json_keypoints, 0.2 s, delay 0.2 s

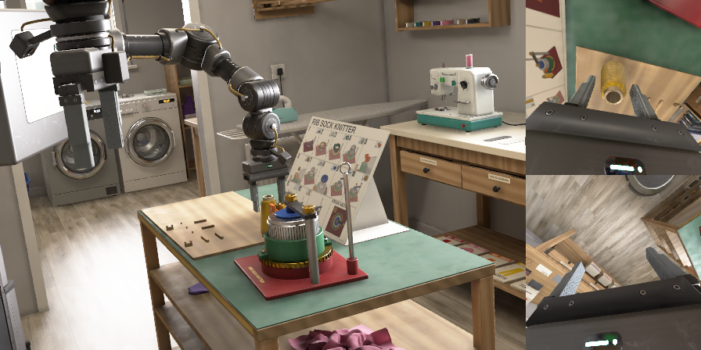R 396 -494 427, 0 0 -100, 0 100 0, 110. L 506 412 92, 0 0 -100, -88 -47 0, 62. Base. Camera 676 -1294 557, -10 97 -22, 99 8 -10
{"right": {"points": [396.4, -493.5, 546.7, 396.4, -558.5, 426.7, 396.4, -428.5, 426.7]}, "left": {"points": [505.9, 411.3, 211.8, 469.5, 392.2, 91.9, 541.9, 430.9, 91.8]}, "base": [0.0, 0.0, 0.000]}

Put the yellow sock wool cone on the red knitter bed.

{"right": {"points": [396.2, -493.7, 546.7, 396.2, -558.6, 426.7, 396.2, -428.6, 426.7]}, "left": {"points": [505.4, 410.8, 207.4, 469.3, 391.7, 87.3, 541.8, 430.4, 87.4]}}
